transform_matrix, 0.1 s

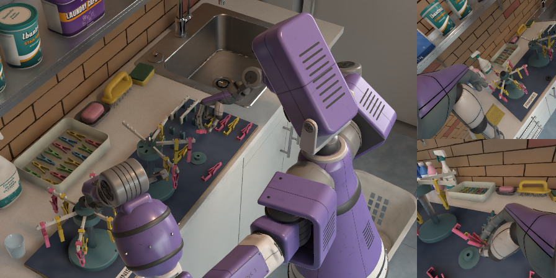R 469 -275 98, -7 63 -77, 99 11 0, 7, tips 15 36 124, 24 59 125, 6 58 125, -10 42 56. L 329 399 449, 0 0 -100, -92 39 0, 90, tips 15 6 124, 23 -99 125, 6 -99 125, -10 -40 66. Base. Camera -263 1072 1477, 35 -65 -68, -88 -48 1
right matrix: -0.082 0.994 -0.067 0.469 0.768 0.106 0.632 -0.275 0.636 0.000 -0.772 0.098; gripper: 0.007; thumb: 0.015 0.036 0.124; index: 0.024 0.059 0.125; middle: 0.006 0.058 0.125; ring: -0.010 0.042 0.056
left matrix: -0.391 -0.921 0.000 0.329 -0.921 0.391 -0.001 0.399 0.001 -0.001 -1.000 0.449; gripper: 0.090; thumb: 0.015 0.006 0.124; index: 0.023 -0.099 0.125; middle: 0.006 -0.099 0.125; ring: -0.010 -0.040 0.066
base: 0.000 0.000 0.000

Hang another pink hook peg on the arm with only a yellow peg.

right matrix: -0.080 0.993 -0.084 0.478 0.650 0.116 0.751 -0.260 0.756 0.005 -0.655 0.104; gripper: 0.000; thumb: 0.016 0.050 0.119; index: 0.023 0.052 0.123; middle: 0.006 0.052 0.122; ring: -0.010 0.042 0.057
left index: 0.024 -0.099 0.126; middle: 0.006 -0.100 0.126; ring: -0.010 -0.041 0.066
